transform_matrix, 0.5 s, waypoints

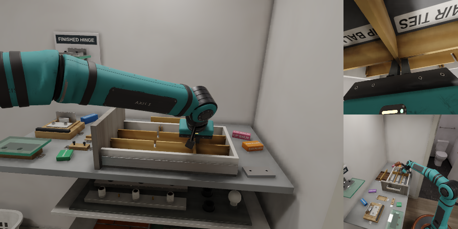R 594 -473 40, 55 3 -83, -5 100 0, 5. Base. Camera -139 -471 398, 94 11 -32, 13 -99 3
matrix: -0.833 -0.049 0.551 0.594 -0.041 0.999 0.027 -0.473 -0.551 0.000 -0.834 0.040; gripper: 0.005
base: 0.000 0.000 0.000

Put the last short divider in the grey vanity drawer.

matrix: -0.833 -0.049 0.551 0.594 -0.040 0.999 0.027 -0.473 -0.552 0.001 -0.834 0.043; gripper: 0.022
